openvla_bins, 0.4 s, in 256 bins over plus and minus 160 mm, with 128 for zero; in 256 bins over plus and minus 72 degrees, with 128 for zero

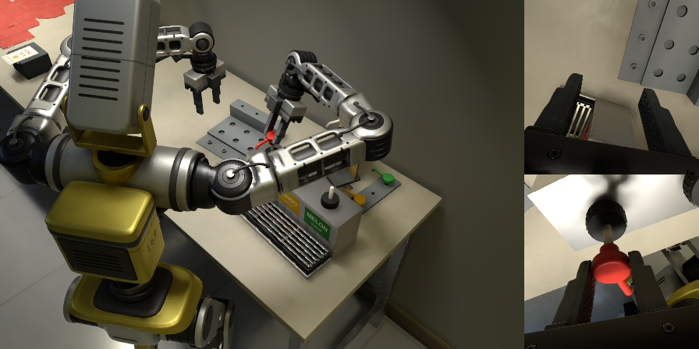R 28 -104 1258, -32 79 53, 52 61 -60, 32. L -152 -198 1340, 0 70 71, 66 -54 53, 54. Base. Camera 1062, 0 -70 -72

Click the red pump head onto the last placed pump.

128 136 136 128 128 128 51 128 128 128 128 128 128 126 128 128 128
